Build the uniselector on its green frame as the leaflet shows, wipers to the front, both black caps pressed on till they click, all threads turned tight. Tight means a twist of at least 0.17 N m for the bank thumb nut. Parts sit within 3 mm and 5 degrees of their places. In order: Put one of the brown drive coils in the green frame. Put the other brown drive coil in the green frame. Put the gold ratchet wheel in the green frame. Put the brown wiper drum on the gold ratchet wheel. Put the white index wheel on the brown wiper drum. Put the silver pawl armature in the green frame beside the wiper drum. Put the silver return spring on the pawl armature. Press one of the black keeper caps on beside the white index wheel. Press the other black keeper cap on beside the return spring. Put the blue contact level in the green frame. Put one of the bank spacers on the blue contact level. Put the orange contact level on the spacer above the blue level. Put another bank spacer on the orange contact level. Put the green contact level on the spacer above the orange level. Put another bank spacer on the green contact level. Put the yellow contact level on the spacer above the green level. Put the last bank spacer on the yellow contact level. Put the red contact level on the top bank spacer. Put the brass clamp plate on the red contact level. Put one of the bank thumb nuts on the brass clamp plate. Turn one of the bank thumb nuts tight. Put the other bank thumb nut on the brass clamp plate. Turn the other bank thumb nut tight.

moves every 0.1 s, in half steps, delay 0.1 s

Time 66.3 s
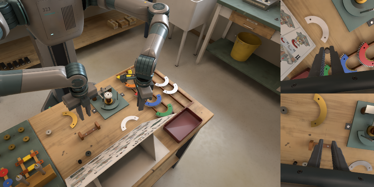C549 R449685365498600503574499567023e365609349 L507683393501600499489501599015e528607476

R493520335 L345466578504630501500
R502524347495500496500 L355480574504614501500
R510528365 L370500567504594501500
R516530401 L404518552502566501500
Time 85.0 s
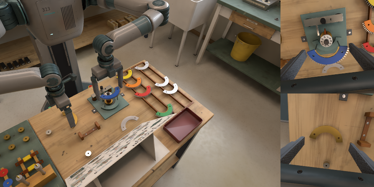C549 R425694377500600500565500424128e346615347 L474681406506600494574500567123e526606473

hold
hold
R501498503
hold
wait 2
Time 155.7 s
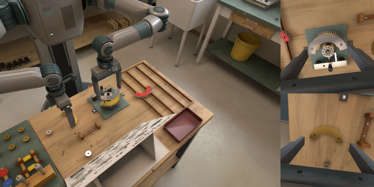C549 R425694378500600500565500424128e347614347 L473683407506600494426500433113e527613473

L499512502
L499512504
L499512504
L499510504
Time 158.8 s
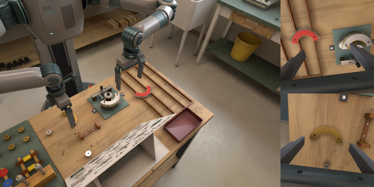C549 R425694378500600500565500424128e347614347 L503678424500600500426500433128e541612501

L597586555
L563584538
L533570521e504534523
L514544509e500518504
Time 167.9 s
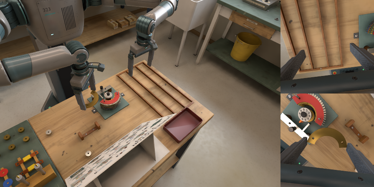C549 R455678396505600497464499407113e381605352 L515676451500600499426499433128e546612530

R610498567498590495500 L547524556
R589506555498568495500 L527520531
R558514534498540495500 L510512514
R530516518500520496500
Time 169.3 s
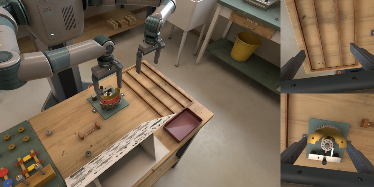C549 R474681407506600494426500433113e401606361 L522680458500600500426500433128e546614540

hold
hold
R497496501
hold
hold
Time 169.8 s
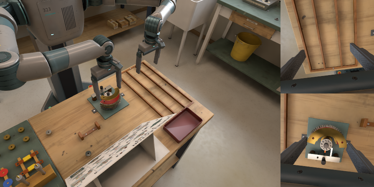C549 R473681407506600494426500433113e401606361 L522680458500600500426500433128e546614539

R497500501
R497504501
R497508501
R497510501
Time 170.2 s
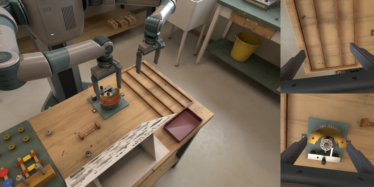C549 R473682407506600494426500433113e401607361 L522680458500600500426500433128e546614539

R497512501
R497512501
R497512501
R497512501
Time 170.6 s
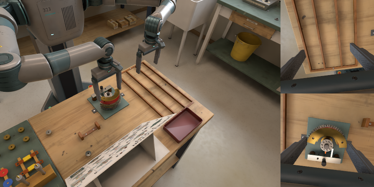C549 R473684407506600494426500433113e401608361 L522680458500600500426500433128e546614539

R496510500
hold
hold
R497498501
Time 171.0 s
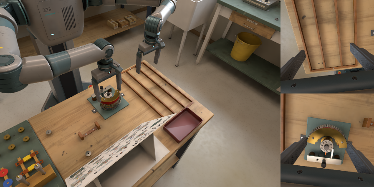C549 R473686407506600494426500433113e401609361 L522680458500600500426500433128e546614539

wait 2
R497508501
R496516500501500503500
R497516501506500507500
R497510501513500511500e506512502
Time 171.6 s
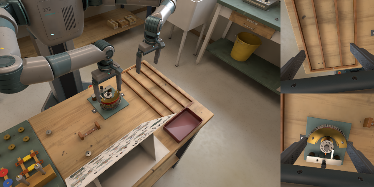C549 R473688407505600494426500433113e402611361 L522680458500600500426500433128e546614539

R497504501511500511500e504506501
R498500499
R498500499502500501500
L498496499
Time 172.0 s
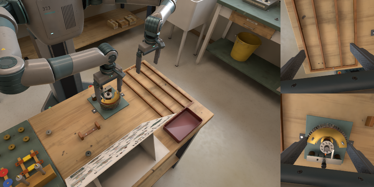C549 R473688407500600500426500433113e402611361 L522680458500600500426500433128e546613539

hold
hold
R498500499500500500510
hold
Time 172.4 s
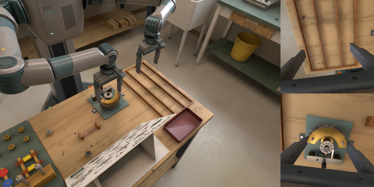C549 R473688407500600500426500433115e402611361 L522680458500600500426500433128e546613539

hold
R497498501
R497490501
R496478500
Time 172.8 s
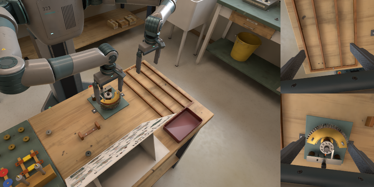C549 R473688407500600500426500433123e402611361 L522680458500600500426500433128e546613539

R493456489500488500500
R489438468500466500500
R484436441500438500460
R479454413500414500460
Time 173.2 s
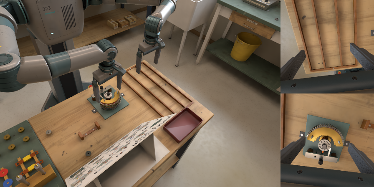C549 R472680403500600500437500422109e399607360 L522680458500600500426500433128e546613539

R475478397500398500460
R473498390500390500460
R474508394500386500470
R474514398500384500500
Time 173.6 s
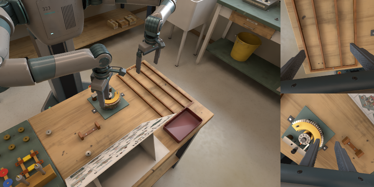C549 R469678385500600500493500400042e389607355 L522680458500600500426500433128e546613539

R476516404500384500500
R476518405498384499500
R477518408498384499500
R476522405498384499500e467514490
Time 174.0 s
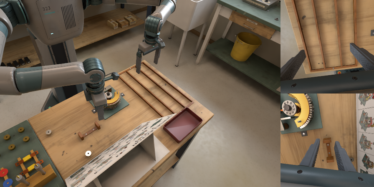C549 R465681369500600500556500417042e381610352 L522680458500600500426500433128e546613539

R476524405500384500500e473512492
R475526401498386499500
R476528399498388499500
R474532398498394499500
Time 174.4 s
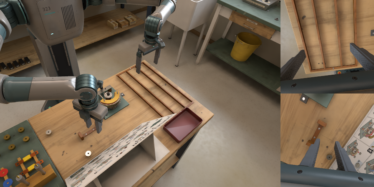C549 R461686353500600500595500469042e376613351 L522680458500600500426500433128e546613539

R475534401498404499500
R477536412498422499500
R483534436498448499500
R489528462
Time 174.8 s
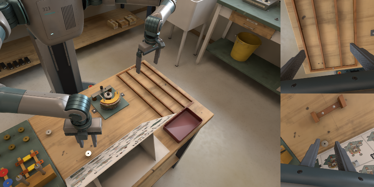C549 R458692338500600500599500517042e373616350 L522680458500600500426500433128e546613539

hold
hold
hold
hold
hold
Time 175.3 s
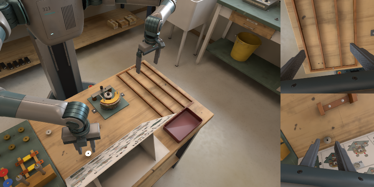C549 R457694335500600500598500521042e373618350 L522680458500600500426500433128e546613539

hold
R499498502
R501498503
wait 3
R497508501
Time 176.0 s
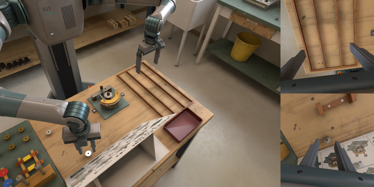C549 R458694336500600500598500521042e374618350 L522680458500600500426500433128e546613539

R497520501
R497536501
R497546501
R497544501
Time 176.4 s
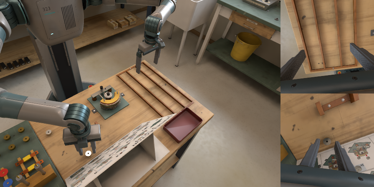C549 R458699336500600500598500521042e374620350 L522680458500600500426500433128e546613539

R497534501
R498516499500500500500
hold
R499500502
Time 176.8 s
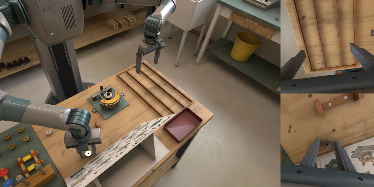C549 R458704335500600500598500521042e374623351 L522680458500600500426500433128e546613539

hold
hold
hold
R497498501500500500474
hold
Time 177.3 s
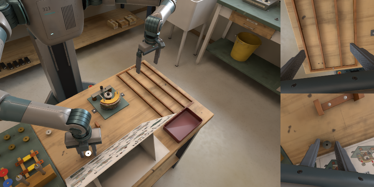C549 R458704336500600500598500521031e374623351 L522680458500600500426500433128e546613539

hold
hold
R498490499
R497474501
R499450504500498500490
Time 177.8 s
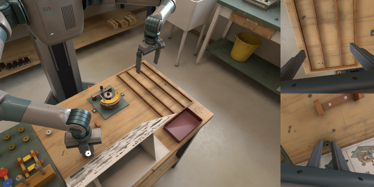C549 R458703336500600500598500521024e374622351 L522680458500600500426500433128e546613539

R500430511
R504420536500480500500
R512426577500448500500
R517436613500414500500
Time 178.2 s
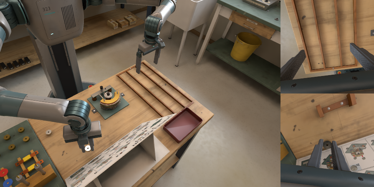C549 R459691341500600500595500531024e374616350 L522680458500600500426500433128e546613539

R521446638500388500500e528468506 Le501502496
R523454645502372501500
R520460646501364503500
R522466647501362503500
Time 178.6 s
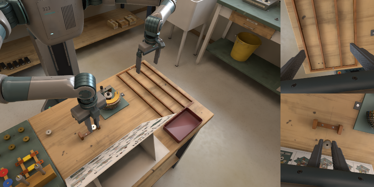C549 R462683364500600499553500585024e378611351 L522680458500600500426500433128e546613539

R521466649502362501500
R522472647502372501500
R519478637502390501500
R516492613500420500500e561492525
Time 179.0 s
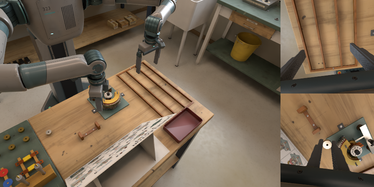C549 R466678388500600500481500598024e388609355 L522680458500600500426500433128e546613539

R509504578500452500500 Le500502494
R505510544
R501506520503492499500
R498504506
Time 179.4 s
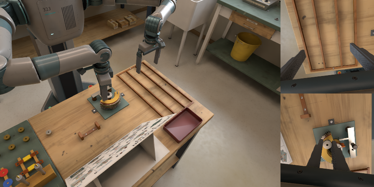C549 R468679398500600499461500592024e394608357 L522680458500600500426500433128e546614539

R497500501
hold
hold
R497500501
R496504499
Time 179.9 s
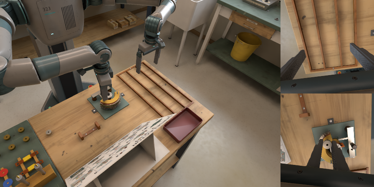C549 R468680398500600500461500592024e394609357 L522680458500600500426500433128e546614539

R496508499
R496512499
R498512499
R498512499
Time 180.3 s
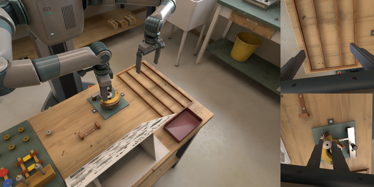C549 R468682398500600500461500592024e394610357 L522680458500600500426500433128e546614539

R497512501
R497512501
R497512501
R497512501
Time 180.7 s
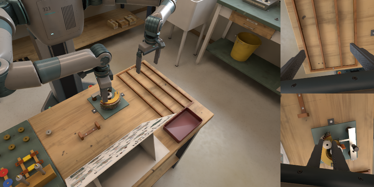C549 R468684398500600500461500592024e394611357 L522680458500600500426500433128e546614539

hold
R498504499
hold
R497498501
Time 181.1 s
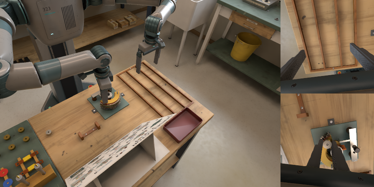C549 R468685398500600500461500592024e394612357 L522680458500600500426500433128e546614539

hold
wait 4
R498500499500546500500
R498502499500592500500
R497502501500628500500
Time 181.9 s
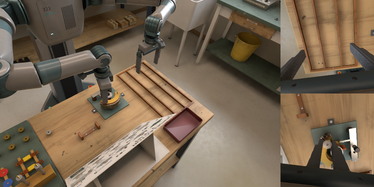C549 R468685398500600500472500596024e394612357 L522680458500600500426500433128e546614539

R497502501500640500500
R497502501500644500500
R497502501500646500500e500500500
R497502501500646500500
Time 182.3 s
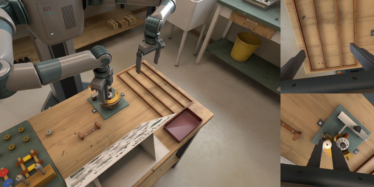C549 R468685398500600500549500587024e394613357 L522680458500600500426500433128e546614539

R497502501500646500500
R497502501500644500500
R497502501500644500500
R499502502500644500500
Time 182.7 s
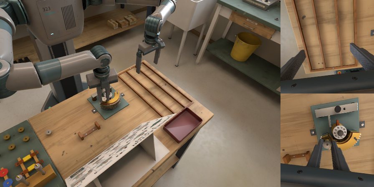C549 R468685398500600500598500522024e394613357 L522680458500600500426500433128e546614539

R499502502501646498500e500504500
R499502502501646498500
R499502502501646498500
R499502502501646498500
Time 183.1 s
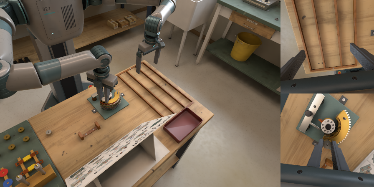C549 R468685398500600500582500442024e394613357 L522680458500600500426500433128e546613539

R499502502501646498500e502504501
R501502503501644498500
R501502503500644500500
R502502501500644500500
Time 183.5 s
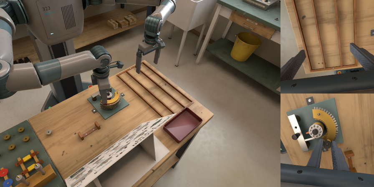C549 R467685398500600500512500401024e394613357 L522680458500600500426500433128e546613539

R502502501500646500500e502502501 Le501502496
R500502500499646497500
R500502500499646497500
R499502502499646497500
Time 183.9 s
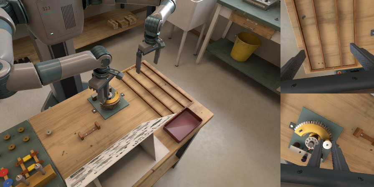C549 R468685398500600500434500425023e394613357 L522680458500600500426500433128e546613539

R499502502500646500500
R499502502500644500500e504504500
R499502502500644500500
R499502502500644500500
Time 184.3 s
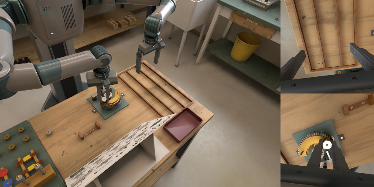C549 R468685398500600500400500499023e394613357 L522680458500600500426500433128e546613539

R499502502500638500500
R499502502501600498500
hold
hold
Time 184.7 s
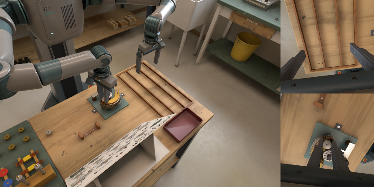C549 R468686398500600500423500564023e394614357 L522680458500600500426500433128e546613539

hold
hold
R500502500500500500500
hold
hold
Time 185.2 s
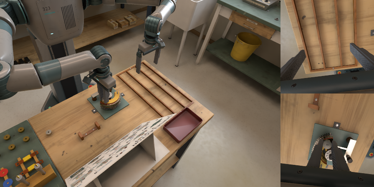C549 R468686398500600500426500568023e394614357 L522680458500600500426500433128e546613539

hold
R498498499500500500500
hold
hold
hold
R497498501
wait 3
R497500501500454500511
R499500502500410500500
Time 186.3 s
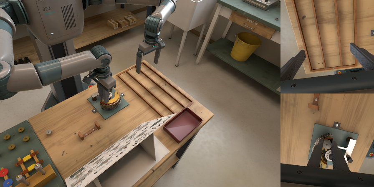C549 R468686398500600500426500567023e394614357 L522680458500600500426500433128e546613539

R500500500500374500500
R498500499500362500500
R498498499500358500500
R496498500500356500500
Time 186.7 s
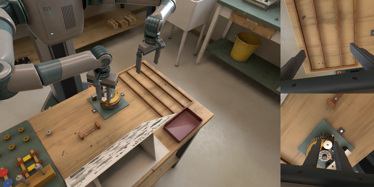C549 R468686398500600500400500504034e394614357 L522680458500600500426500433128e546613539

R497496501500356500500e501494498
R497498501500354500500
R498498499500354500500
R497498501500354500500
